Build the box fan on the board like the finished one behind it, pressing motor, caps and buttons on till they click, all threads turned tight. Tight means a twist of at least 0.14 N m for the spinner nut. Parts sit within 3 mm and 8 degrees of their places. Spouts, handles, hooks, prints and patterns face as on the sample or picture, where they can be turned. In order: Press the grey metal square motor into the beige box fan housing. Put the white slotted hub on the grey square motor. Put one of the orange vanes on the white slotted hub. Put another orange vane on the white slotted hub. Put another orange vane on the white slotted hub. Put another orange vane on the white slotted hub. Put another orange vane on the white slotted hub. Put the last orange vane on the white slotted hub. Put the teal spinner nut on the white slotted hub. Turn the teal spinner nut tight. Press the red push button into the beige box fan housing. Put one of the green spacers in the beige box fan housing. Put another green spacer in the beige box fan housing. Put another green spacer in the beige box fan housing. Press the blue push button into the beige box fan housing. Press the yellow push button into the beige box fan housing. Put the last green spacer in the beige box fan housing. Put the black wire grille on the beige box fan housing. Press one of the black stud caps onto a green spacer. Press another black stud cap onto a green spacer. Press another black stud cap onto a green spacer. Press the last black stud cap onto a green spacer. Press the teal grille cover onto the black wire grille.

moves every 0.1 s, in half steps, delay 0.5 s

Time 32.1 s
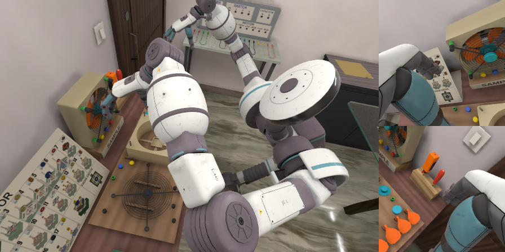C548 R498635516499600499401499483119t521486652i530630654m506630655e601658554 L459631380501600500598499518119t522514652i530370654m506370654e525607280

hold
B496500500
B486500500
B471500500
B458500500
B447500500
B441500500
B439500500
B440500500
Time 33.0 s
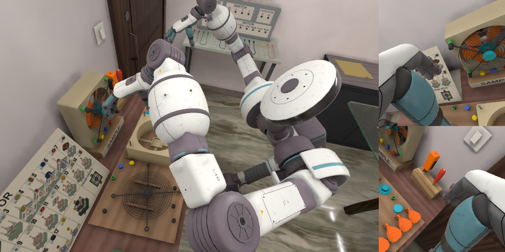C548 R501636516500600500401500483119t521486652i530630654m506630655e603658554 L461632380501600500598498518119t522514652i530370654m506370654e527607280

B445500500
B454500500
B466500500
B480500500
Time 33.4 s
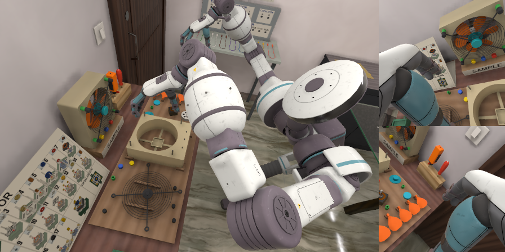C548 R525635520500600499401499483119t521486652i530630654m506630655e624658558 L485631385501600500598499518119t522514652i530370654m506370654e548607284

hold
hold
hold
hold
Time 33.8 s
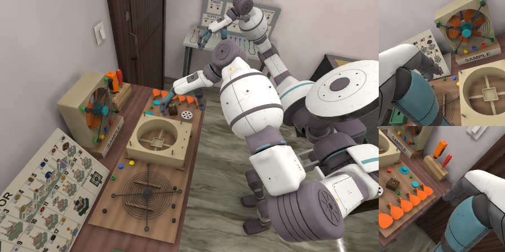C548 R548635524499600499401499483119t521486652i530630654m506630655e647658562 L508630388500600500598500518119t522514652i530370654m506370654e572607288

hold
hold
hold
hold
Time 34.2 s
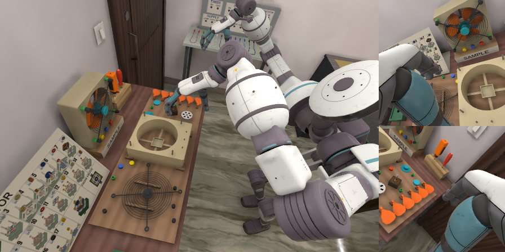C548 R549635524499600499401499483119t521486652i530630654m506630655e652658563 L510631389501600500598499518119t522514652i530370654m506370654e577607289

hold
hold
hold
hold
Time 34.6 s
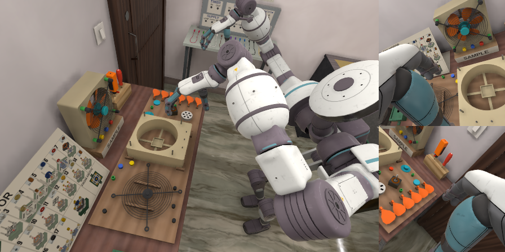C548 R550635525499600499401499483119t521486652i530630654m506630655e652658563 L510631389501600500598499518119t522514652i530370654m506370654e576607289

hold
R498502499
R498504499
R498504499
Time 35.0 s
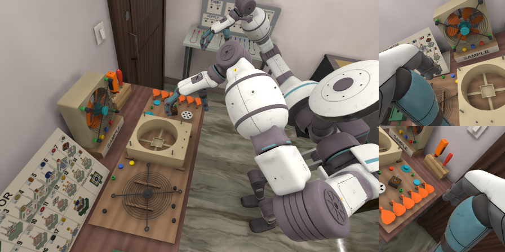C548 R550635525499600499401499483119t521486652i530630654m506630655e652658563 L510631389501600500598499518119t522514652i530370654m506370654e576607289

R498504499498500499500
R496504498e496504498
R496506500498502499500e492506498
R496506500e492508498
R495506497e494508499
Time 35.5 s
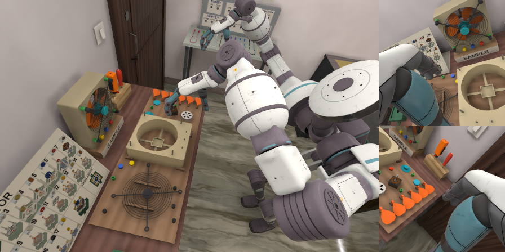C548 R550636524500600499401499483119t521486652i530630654m506630655e652658563 L510631389501600500598499518119t522514652i530370654m506370654e576607289

R496506496497500501500e498506499
R495508497e498506499
R495508497498502499500e494510499
R493510496498502499500
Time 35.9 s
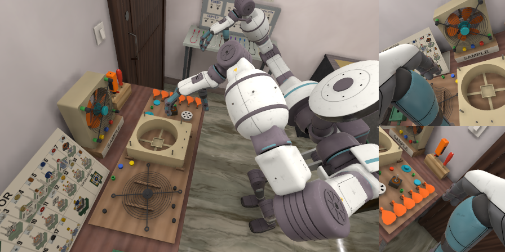C548 R549637524500600498401500483119t521486652i530630654m506630655e652659563 L510631389501600500598499518119t522514652i530370654m506370654e576607289

R491510496498502499500
R491510496498502499500e492506498
R492510494498500499500e487512498
R492510494496500500500e492510498
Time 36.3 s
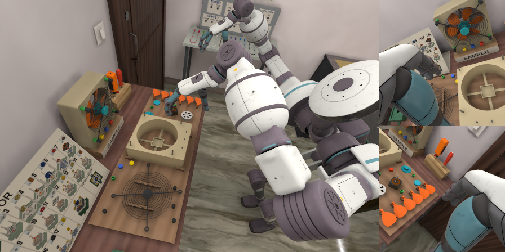C548 R548638524500600497401499484119t521486652i530630654m506630655e651661563 L510631389501600500598499518119t522514652i530370654m506370654e576607289

R489512495e492508498
R489512495498502499500e494508499
R488512492498502499500e487512498
R489512490496502498500e487512498
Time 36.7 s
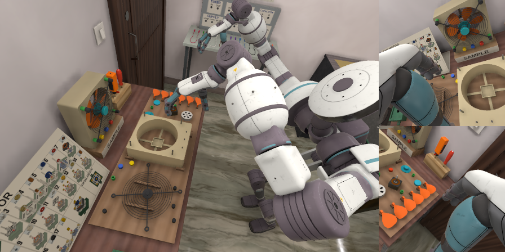C548 R546640523501600496401500485119t521486652i530630654m506630655e649662563 L510631389501600500598499518119t522514652i530370654m506370654e576607289

R489514490e487510498
R487514489498502499500e492506498
R487512489497502501500e490512497
R486510488496500500500e486510497
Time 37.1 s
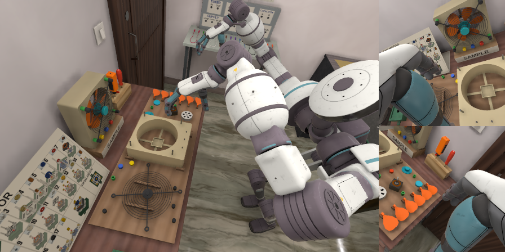C548 R544643521501600494401500486119t521486652i530630654m506630655e648664562 L510631389501600500598499518119t522514652i530370654m506370654e576607289

R486514488496500498500e487508498
R484512487e487508498
R485512486498502499500e486510497
R486512484e486512497
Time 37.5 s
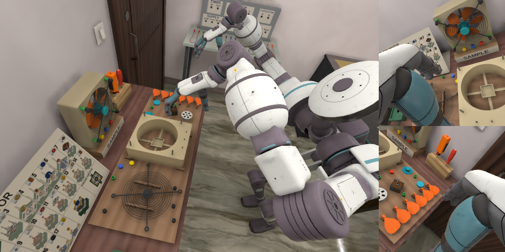C548 R542645519502600492401501487119t521486652i530630654m506630655e645666562 L510631389501600500598499518119t522514652i530370654m506370654e576607289

R486512484498502499500e486510497
R484512483496500498500e486508497
R484512483496500498500e486508497
R484510483e479508496
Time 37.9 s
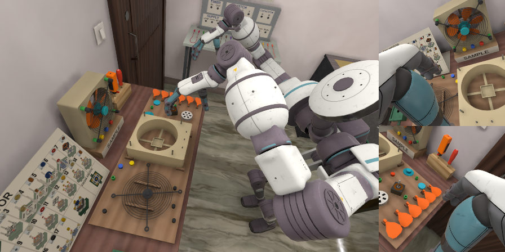C548 R539648517503599490401502488119t521486652i530630654m506630655e642668562 L510631389501600500598499518119t522514652i530370654m506370654e576607289

R483510480e479508496
R483510480498502499500e484506496
R483508480e484504496
R486510479e484506496
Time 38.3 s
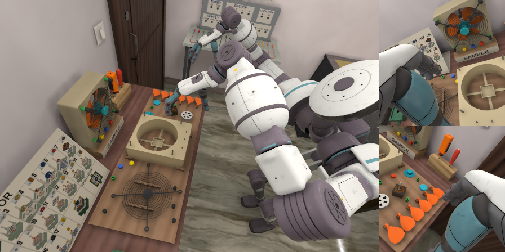C548 R536650513504599488401502489119t521486652i530630654m506630655e638669561 L510631389501600500598499518119t522514652i530370654m506370654e576606289

R484510479e484506496
R482508478498500499500e484504496
R484508479e482504496
R484508479e478504496
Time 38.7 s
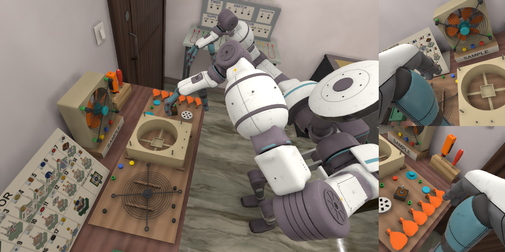C548 R532653509505599487401503490119t521486652i530630654m506630655e634670560 L510631389501600500598499518119t522514652i530370654m506370654e576606289

R484506479500502500500e478502496
R484506479e482498496
R487502478e484496496
R487504478e482500496
